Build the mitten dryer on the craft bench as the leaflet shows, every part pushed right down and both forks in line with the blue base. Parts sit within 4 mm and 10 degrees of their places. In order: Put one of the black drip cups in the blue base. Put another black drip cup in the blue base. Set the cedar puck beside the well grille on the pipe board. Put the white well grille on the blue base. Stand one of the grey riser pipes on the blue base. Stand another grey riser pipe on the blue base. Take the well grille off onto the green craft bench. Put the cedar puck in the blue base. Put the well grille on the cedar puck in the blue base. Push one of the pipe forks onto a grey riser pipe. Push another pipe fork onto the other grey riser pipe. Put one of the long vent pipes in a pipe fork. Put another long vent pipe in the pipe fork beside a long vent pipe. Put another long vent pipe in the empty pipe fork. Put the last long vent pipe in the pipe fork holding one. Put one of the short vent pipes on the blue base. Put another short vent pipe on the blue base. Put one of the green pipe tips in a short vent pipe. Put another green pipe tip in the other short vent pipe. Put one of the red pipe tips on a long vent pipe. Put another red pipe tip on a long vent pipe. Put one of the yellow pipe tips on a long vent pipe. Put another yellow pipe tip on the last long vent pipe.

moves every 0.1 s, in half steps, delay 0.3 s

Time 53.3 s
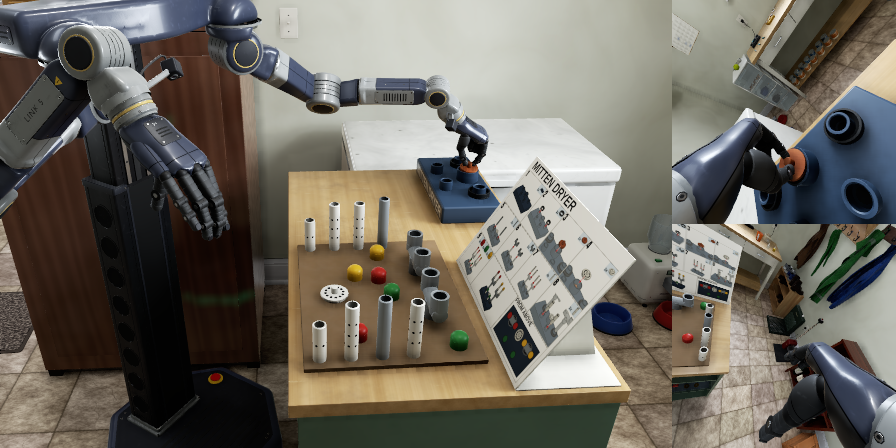C529 R451597433500600500585500448096t515488623i521606624m504606625r487607622l472604602e371597445 L597663639500598519400500501001t515464623i516441625m507455563r490457556l478458550e494617646

L499506507482500499500
hold
L497498500
hold
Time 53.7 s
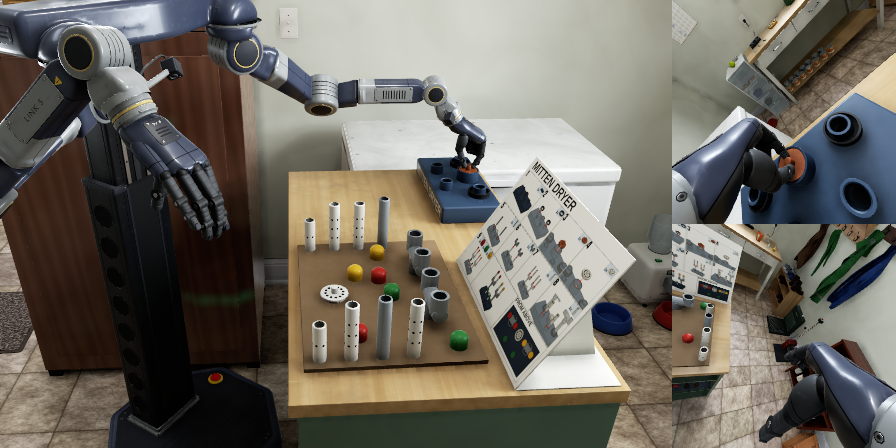C529 R451597434500600500585500448096t515488623i521606624m504606625r487607622l472604602e371597445 L597665640500600501400500501001t516464624i516441625m507455563r490457556l478458550e493618646

hold
hold
L497508500
L497516500
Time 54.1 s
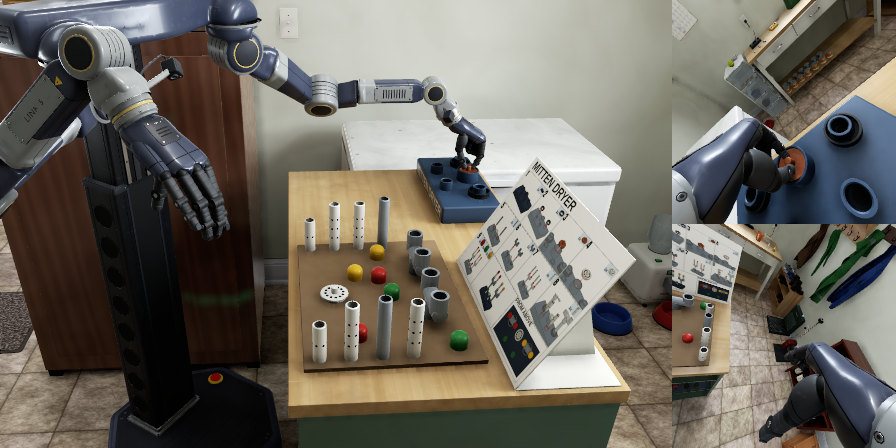C529 R451597433500600500585500448096t515488623i521606624m504606625r487607622l472604602e371597445 L597665640501600500400501501001t516464624i516441625m507455563r490457556l478458550e493619646

L497520500
L497518500
L497510500t502484494
hold
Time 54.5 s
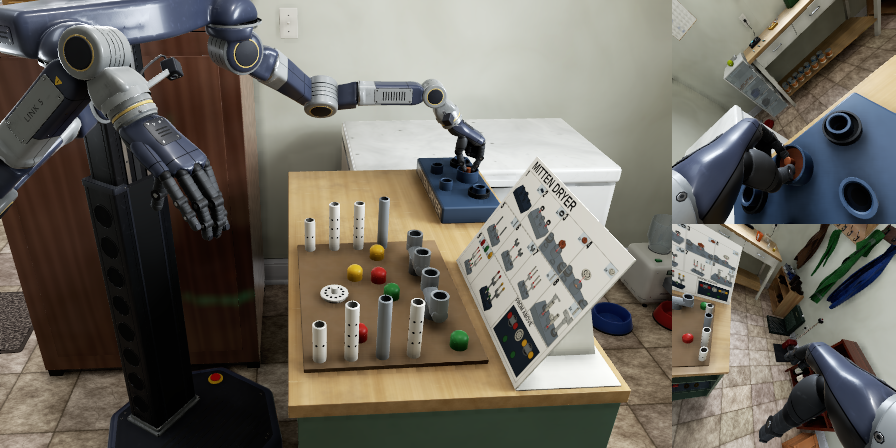C529 R451597433500600500585500448096t515488623i521606624m504606625r487607622l472604602e371597445 L597668640501600500400501501001t516464624i516441625m507455563r490457556l478458550e493620646

hold
hold
L500500500
Lt501488496i502512496
Lt500496499i500504499
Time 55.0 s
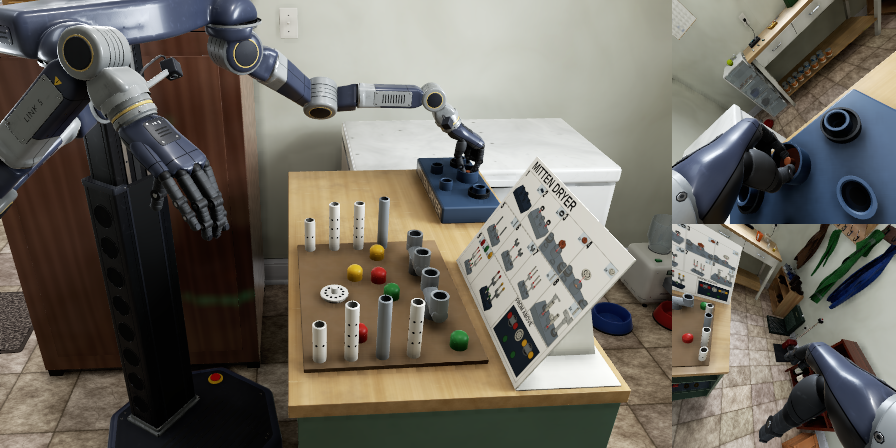C529 R451597433500600500585500448096t515488623i521606624m504606625r487607622l472604602e371597445 L597670640501600500400501501001t516464624i516441625m507455563r490457556l478458550e493620645

L500498500t500501500i500499500
Lt500501500i500498500
hold
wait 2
L497476500e503488508
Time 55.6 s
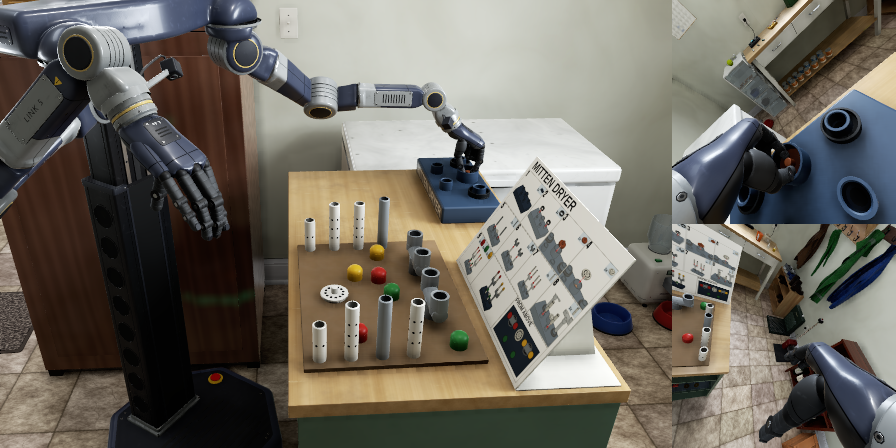C529 R451597433500600500585500448096t515488623i521606624m504606625r487607622l472604602e371597445 L597670640501600500400501501004t516467624i516441625m507455563r490457556l478458550e493620645

L497448500e505480515
L493422496t501498499e505476518
L484408485t501499500e502478518
L467416460500502500500e493490516
